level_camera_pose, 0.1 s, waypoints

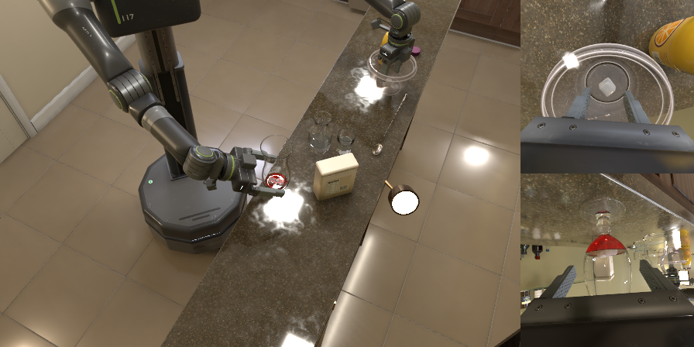R 18 942 691, 87 47 16, -18 -1 98, 104. L 398 984 1126, 0 100 0, 77 0 64, 53. Camera 2038, -2 80 60, 100 2 0
R505735423587547516482499598104 L600746531500600500577500564053

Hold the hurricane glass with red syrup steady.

R506736423587547516482500598104 L600751532502600500577498564053
